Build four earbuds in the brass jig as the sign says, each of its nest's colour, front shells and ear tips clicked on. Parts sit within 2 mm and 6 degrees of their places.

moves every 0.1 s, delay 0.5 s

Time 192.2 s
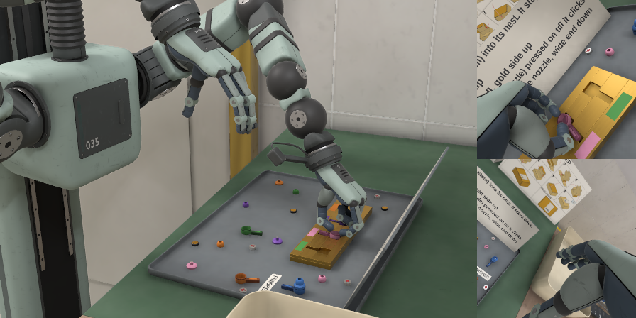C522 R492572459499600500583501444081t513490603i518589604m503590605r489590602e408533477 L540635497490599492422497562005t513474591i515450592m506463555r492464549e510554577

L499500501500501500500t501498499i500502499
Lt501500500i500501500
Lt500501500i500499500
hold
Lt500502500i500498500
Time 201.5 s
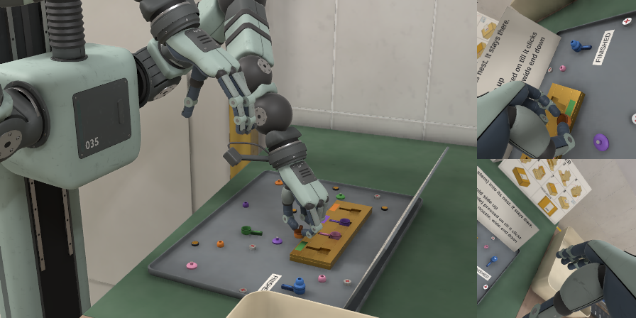C522 R492572459499600500583501444081t513490603i518589604m503590605r489590602e408533477 L525632494498600505436495577005t515474591i515450592m505463556r492465550e503549572

L512499514501482500500
L511499514501482501500
L511499514501481501500
L512499513501481500500
L512499513500482500500
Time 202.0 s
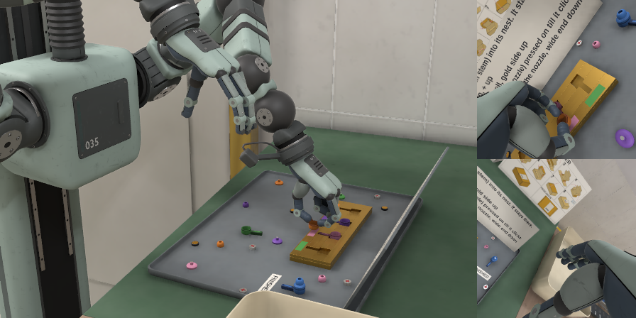C522 R492572458499600500583501444081t513490603i518589604m503590605r489590602e408533477 L532632500495600505414494550005t515474591i515450592m505463556r492465550e502549571

L512498514500482500500
L511499514500481501500
L511500514500481501500
L512501514501482500500
L512501514501482500500e497508490
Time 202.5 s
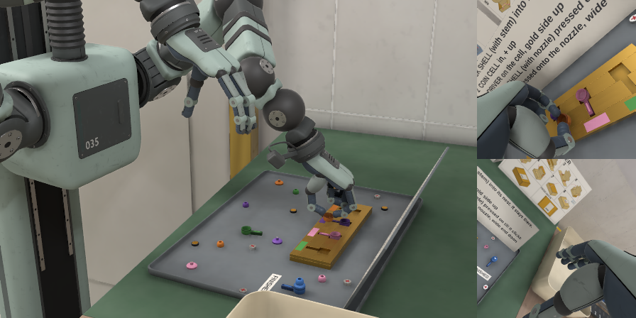C522 R492572459499600500583501444081t513490603i518589604m503590605r489590602e408533477 L539632507493600504402492517005t515474591i515450592m505463556r492465550e501551567

L511501514500482501500e497508490
L511501513500483501500e496508490
L509501512500484500500e496508490
L507500509500488500500e498508492
L505500507500492500500
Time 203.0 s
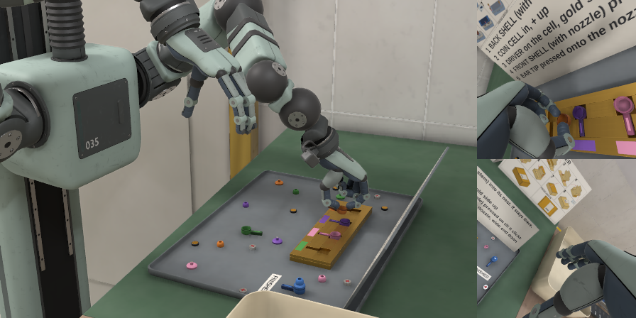C522 R492572459499600500583501444081t513490603i518589604m503590605r489590602e408533477 L546632514491600501402491482005t515474591i515450592m505463556r492465550e501554564

L502500504500496500500
hold
L500499502
hold
hold
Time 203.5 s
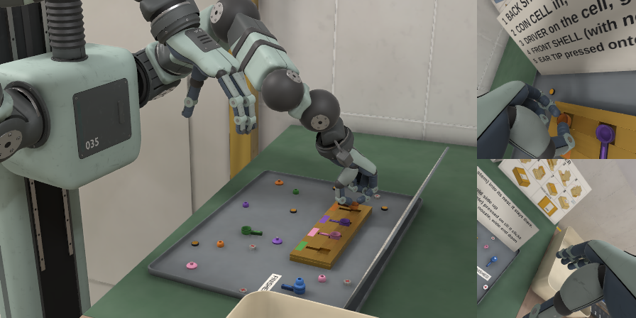C522 R492572458499600500583501444081t513490603i518589604m503590605r489590602e408533477 L551632520490599498412490453005t515474591i515450592m505463556r492465550e499557560

hold
L499501501500503498500
L499503501500507497500
L500504501
L500503501
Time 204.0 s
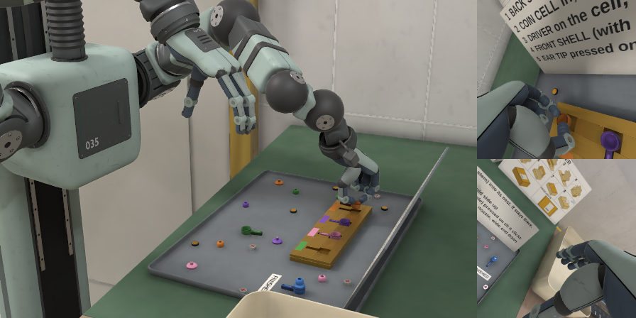C522 R492572459499600500583501444081t513490603i518589604m503590605r489590602e408533477 L552633521490599497414490450005t515474591i515450592m505463556r492465550e499558559

L499502501
L499501501
L499501501
hold
L499501501499500498500
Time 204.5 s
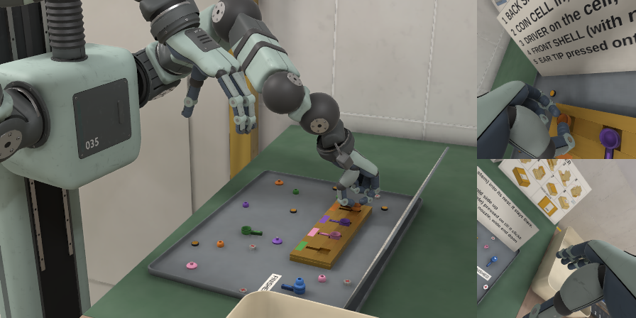C522 R492572459499600500583501444081t513490603i518589604m503590605r489590602e408533477 L552634521492600498411492456005t515474591i515450592m505463556r492465550e500557561

L499502501498501496500
hold
hold
Lt500497498i500502499
hold
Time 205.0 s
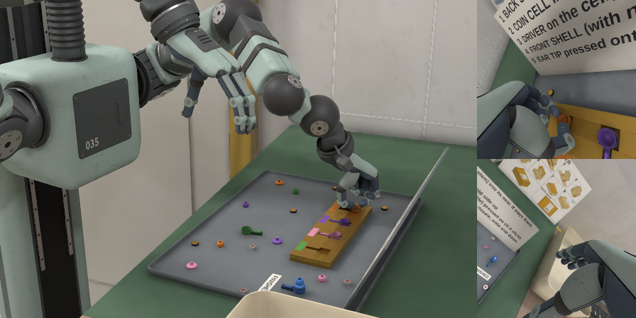C522 R492572459499600500583501444081t513490603i518589604m503590605r489590602e408533477 L552635521492600498411492456005t515474591i515450592m505463556r492465550e500557561

Lt500498499i500502500
Lt500499500i500501500
L500500501500501500500t500500501i500500499
Lt500501500i500499499
Lt500502500i500498500
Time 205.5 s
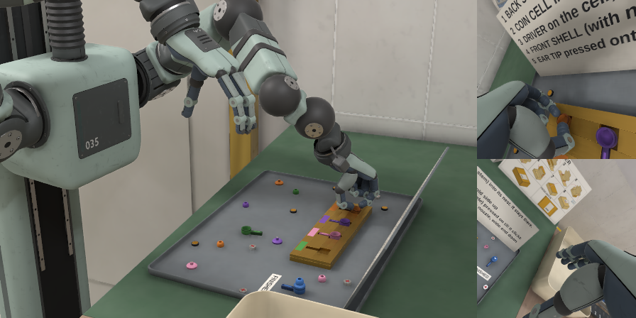C522 R492572458499600500583501444081t513490603i518589604m503590605r489590602e408533477 L552635520496600496410494456005t514474590i515450592m505463556r492465550e501556562

Lt500502500i499497500m500500501r500500501
L499499502t500505500i499494500m500500503r500501503
L499496502i499494500m500500505r500501504
L499492501r500501504
L499492501t500501500m500500503
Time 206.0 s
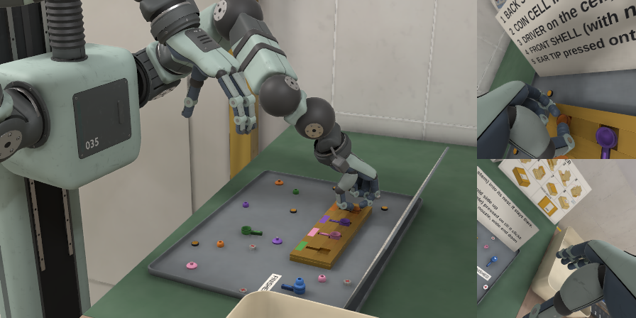C522 R492572458499600500583501444081t513490603i518589604m503590605r489590602e408533477 L552635520495600497410494457006t514474590i515449591m505463556r492465550e501556562

L499493501
L500496501m500500501r500500501
hold
hold
hold
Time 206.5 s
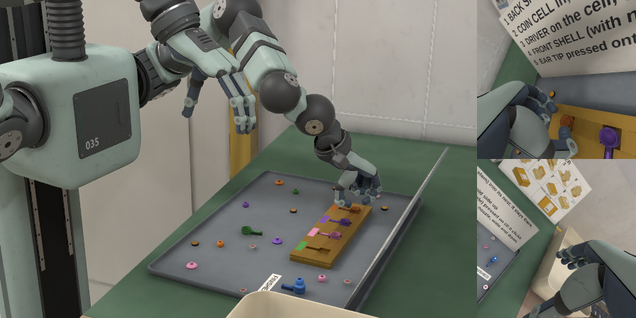C522 R492572459499600500583501444081t513490603i518589604m503590605r489590602e408533477 L552634521495600497410494457014t514479590i514442592m505464561r492466554e500556562

L497499501500504500500
L495499500500509500500
L493499499499514500500
L492499499499517499500
L492499499500518499500
L491499498500519500500
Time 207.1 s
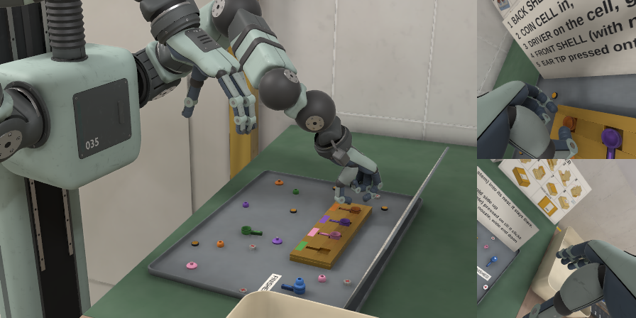C522 R492572458499600500583501444081t513490603i518589604m503590605r489590602e408533477 L552632521495600497410494457014t514479590i514442592m505464562r492466555e500555562

L491500498500519500500
L491499499500519500500
L492499499500519500500
L491499498499519500500
L491499498499519500500
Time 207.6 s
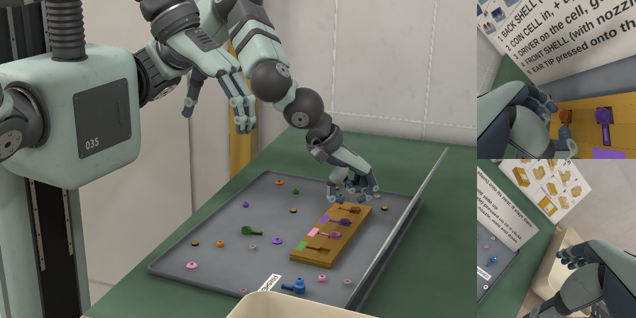C522 R492572459499600500583501444081t513490603i518589604m503590605r489590602e408533477 L549632520496600498402495482014t514479590i514442592m505464562r492466555e501549569

L492499499500519500500
L492500499500519500500
L491500498500519500500
L491499498499519500500
L491499498499519500500
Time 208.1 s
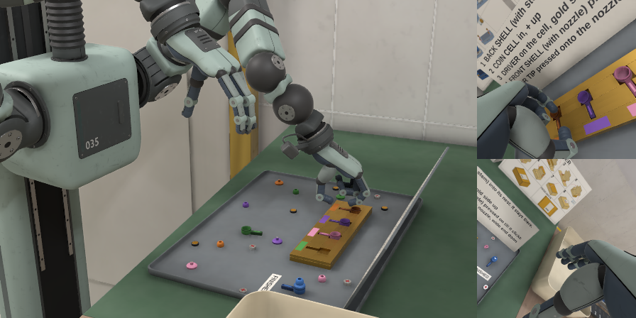C522 R492572459499600500583501444081t513490603i518589604m503590605r489590602e408533477 L544632518496600500402496518014t514479590i514442592m505464562r492466555e502545577

L491499499500519500500
L491499499500519500500
L491500498500519500500
L492500498499519500500
L491500498499519500500
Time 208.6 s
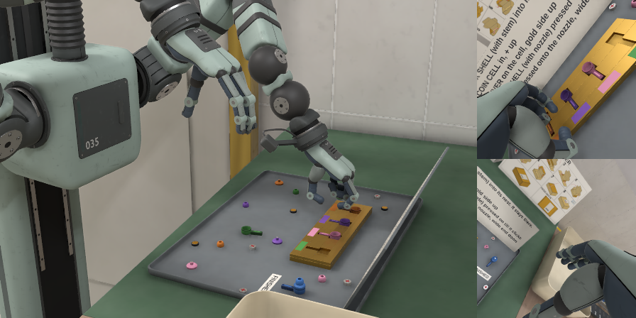C522 R492572459499600500583501444081t513490603i518589604m503590605r489590602e408533477 L540632517496600501415496552014t514479590i514442592m505464562r492466555e504543585

L491500499500519500500
L491499499500519500500
L491499498499519500500
L491500498499519500500e508508506
L491500498500519500500
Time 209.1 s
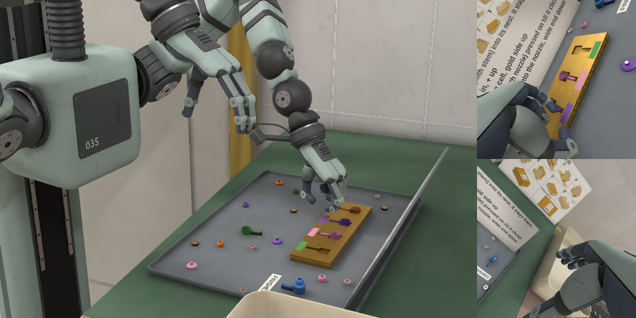C522 R492572459499600500583501444081t513490603i518589604m503590605r489590602e408533477 L535632516497600502438496579014t514479590i514442592m505464562r492466555e507543592

L491499498500519500500
L492500499500519500500
L492500499499519500500
L491500498499519500500
L491500498500518501500
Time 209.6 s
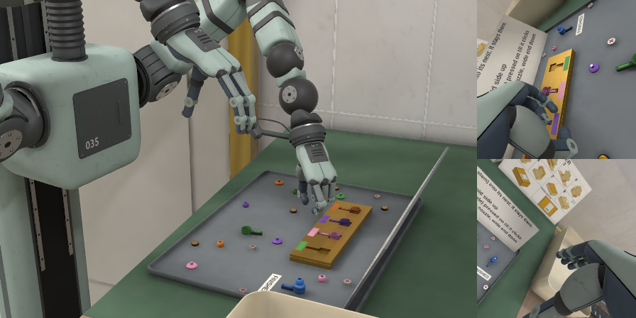C522 R492572459499600500583501444081t513490603i518589604m503590605r489590602e408533477 L531632515499600503470497595014t514479590i514442592m505464562r492466555e510545596

L491500498500519500500
L491500498500519500500
L491500499500519500500
L491500499499519500500
L492500498499518500500
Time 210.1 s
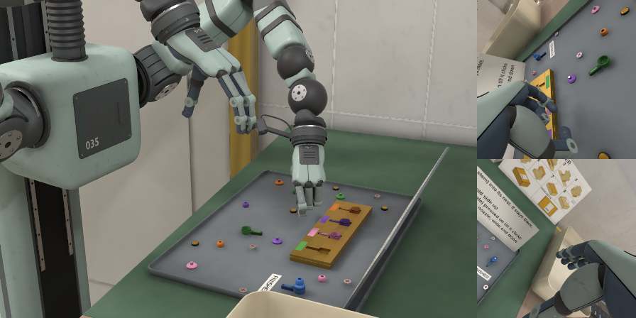C522 R492572459499600500583501444081t513490603i518589604m503590605r489590602e408533477 L526632514500600503506497600014t514479590i514442592m505464562r492466555e512548596

L492500498500518500500
L491500498500519500500
L491500498499519500500
L491500499499518501500
L491501499500519501500
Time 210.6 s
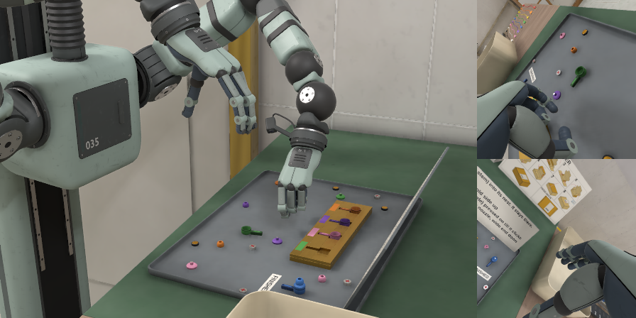C522 R492572459499600500583501444081t513490603i518589604m503590605r489590602e408533477 L522633512501600503542497591014t514479590i514442592m505464562r492466555e513550592

L491501498500519500500
L491500498500519500500
L491500499500519500500
L492500499499519500500
L492501498499519500500
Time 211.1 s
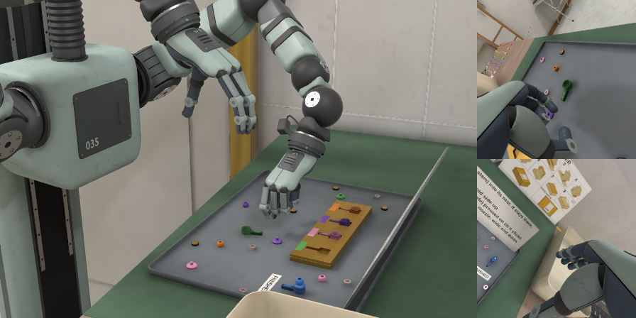C522 R492572459499600500583501444081t513490603i518589604m503590605r489590602e408533477 L517633511501600502571498571014t514479590i514442592m505464562r492466555e513552586

L491501498500519500500
L491500499500518500500
L491501499500518500500
L491501499500519500500
L492500498500519501500
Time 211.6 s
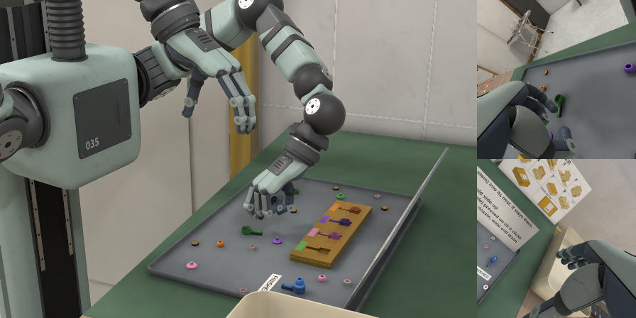C522 R492572459499600500583501444081t513490603i518589604m503590605r489590602e408533477 L513634510501600501591498541014t514479590i514442592m505464562r492466555e511555578

L492500498500519501500
L491501499500519500500
L491501499499519500500
L492501499500517500500
L493501499500516500500
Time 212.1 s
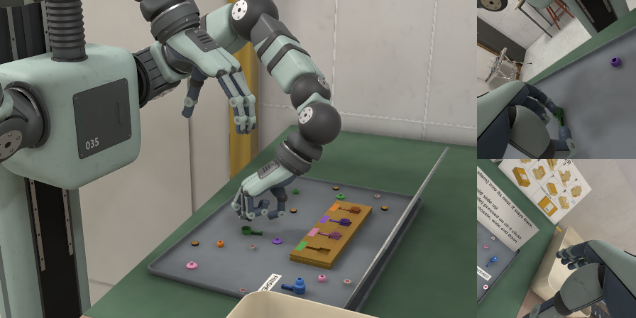C522 R492572459499600500583501444081t513490603i518589604m503590605r489590602e408533477 L508635509502600500600498506014t514479590i514442592m505464562r492466555e508558569

L494500499500512500500
L496499500500509500500
L498499501
hold
hold
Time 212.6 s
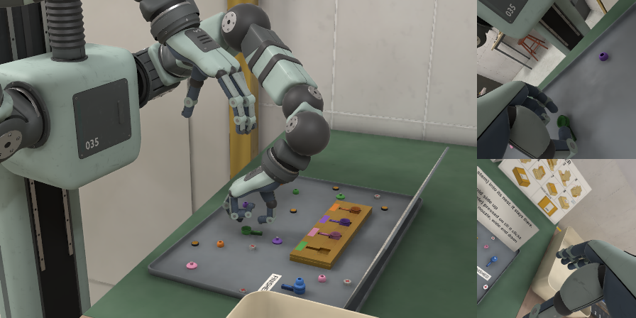C522 R492572458499600500583501444081t513490603i518589604m503590605r489590602e408533477 L504635507501600500596499471014t514479590i514442592m505464562r492466555e504561561

L500502501t500498500i500501500
L500505501t500497499i500503499m500500499r500500499
L499505501t500499500i500502500m500500501r500499500
L499503502i500501500r500499500
L499502502t500498500i500503499m500500499r500500498
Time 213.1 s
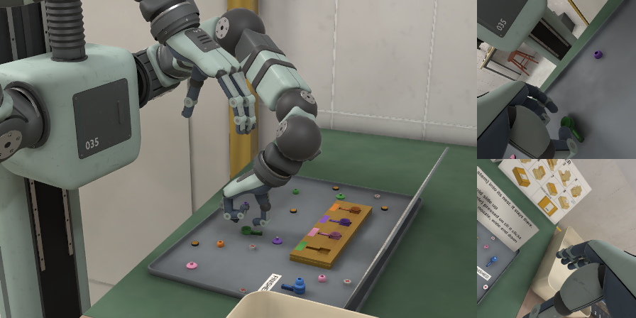C522 R492572458499600500583501444081t513490603i518589604m503590605r489590602e408533477 L502635507501600500591499458014t514479590i514442592m505464562r492466555e501563558

L500501501t500501500i500501500m500499500r500501500
L500501501t500498499i500503499m500500499r500500499
Lt500500501i500499500m500500501r500500501
Lr500500501
L499499501t500500501i500501501
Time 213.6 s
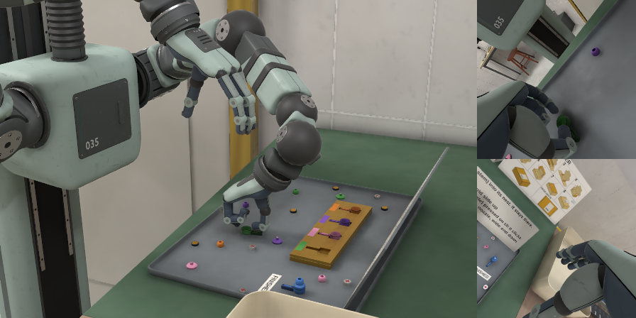C522 R492572458499600500583501444081t513490603i518589604m503590605r489590602e408533477 L502638507501600500591499458011t514478590i514444592m505464562r492466555e502563558

Lt500496500i500504501
Lt500495499
Li501505500
Li501506500
Lt500501499i500502498
Lt501499498i501503497m500500498r500500498
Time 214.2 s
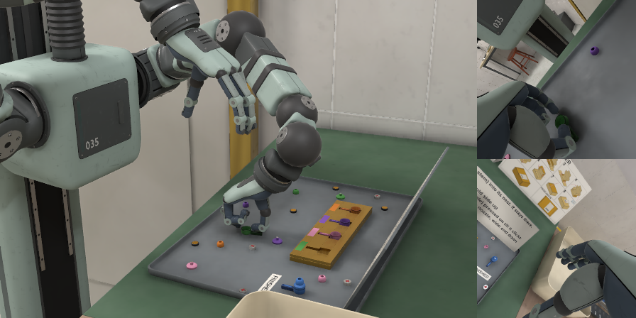C522 R492572458499600500583501444081t513490603i518589604m503590605r489590602e408533477 L502638507501600500591499458009t514477591i515445592m505464562r492466555e502564558

L500499501t501498498m500500497
L500496501t501496499i500503499r500500497
L499493502m500500497
L499492502m500500497r500500498
L500494501r500500498
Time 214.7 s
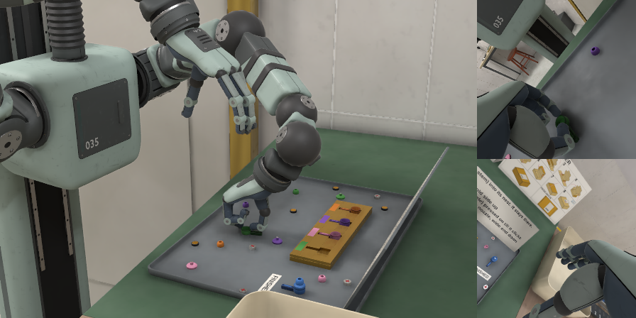C522 R492572458499600500583501444081t513490603i518589604m503590605r489590602e408533477 L502638507501600500591499458006t514475591i515450592m505464562r492466555e502564558

hold
hold
Lm500499499r500499499
hold
L501499501499496500500
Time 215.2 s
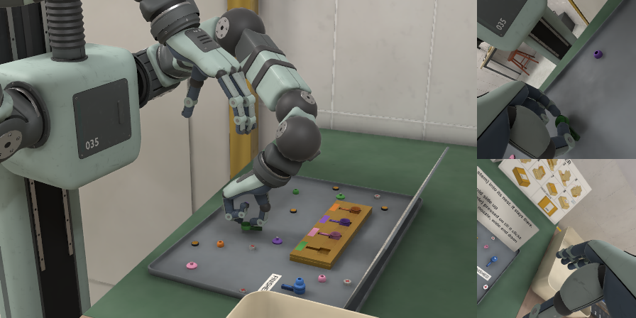C522 R492572459499600500583501444081t513490603i518589604m503590605r489590602e408533477 L502635507501600500591499458005t515474590i515449592m505463558r492466552e501563558

L502499499499492500500
L504498498499487500500
L506498497499483499500
L507498496499481499500
L506498496499481499500
L507498496499481499500
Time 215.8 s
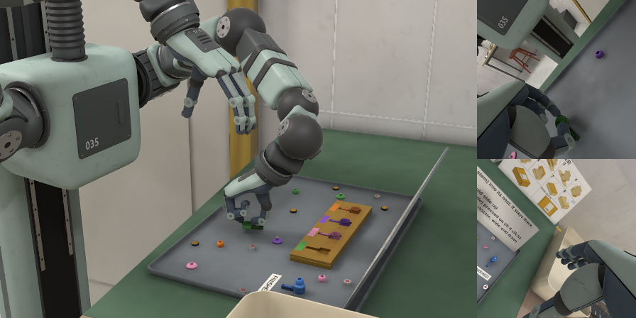C522 R492572458499600500583501444081t513490603i518589604m503590605r489590602e408533477 L503635507501600499592499462006t515474591i515449592m505462556r492465550e502562559

L507498496499481499500
L506498496499481499500
L506498496499481499500
L506498496499481498500
L507498496499481498500
